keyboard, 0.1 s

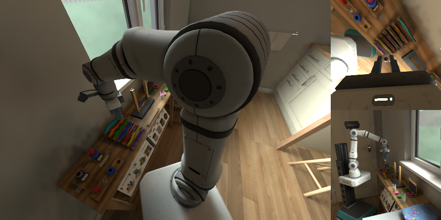R -222 406 344, 0 100 1, -52 0 85, 23. Base. Camera 643, 0 73 68, 100 0 0

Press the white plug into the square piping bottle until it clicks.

> a12 f2 s21 q3 x22
